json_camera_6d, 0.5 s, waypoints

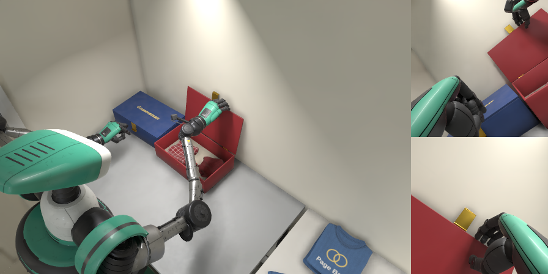R 61 -115 1377, 54 0 84, 41 -87 -27, 30, tips 15 24 124, 21 70 125, 4 70 126, -12 70 121, -28 72 110. L -354 -16 1464, 49 9 87, -48 86 18, 0, tips 21 -44 80, 18 -47 124, 6 -43 74, -10 -40 66, -22 -39 60. Base. Camera 1205, -1 -69 -73
{"right": {"position": [0.061, -0.115, 1.377], "rotation": [-0.735, -0.487, 0.471, 0.409, -0.873, -0.265], "gripper": 0.030, "thumb": [0.015, 0.024, 0.124], "index": [0.021, 0.070, 0.125], "middle": [0.004, 0.070, 0.126], "ring": [-0.012, 0.070, 0.121], "little": [-0.028, 0.072, 0.110]}, "left": {"position": [-0.354, -0.016, 1.464], "rotation": [0.728, 0.501, -0.468, -0.477, 0.861, 0.177], "gripper": 0.000, "thumb": [0.021, -0.044, 0.080], "index": [0.018, -0.047, 0.124], "middle": [0.006, -0.043, 0.074], "ring": [-0.010, -0.040, 0.066], "little": [-0.022, -0.039, 0.060]}, "base": [0.000, 0.000, 0.000]}

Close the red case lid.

{"right": {"position": [0.053, -0.106, 1.371], "rotation": [-0.735, -0.488, 0.471, 0.411, -0.873, -0.264], "gripper": 0.029, "thumb": [0.014, 0.025, 0.124], "index": [0.020, 0.068, 0.125], "middle": [0.004, 0.068, 0.125], "ring": [-0.012, 0.070, 0.121], "little": [-0.028, 0.072, 0.110]}, "left": {"position": [-0.353, -0.016, 1.464], "rotation": [0.728, 0.501, -0.468, -0.478, 0.861, 0.177], "gripper": 0.000, "thumb": [0.021, -0.044, 0.080], "index": [0.018, -0.048, 0.124], "middle": [0.006, -0.043, 0.074], "ring": [-0.010, -0.040, 0.066], "little": [-0.022, -0.039, 0.060]}, "base": [0.000, 0.000, 0.000]}
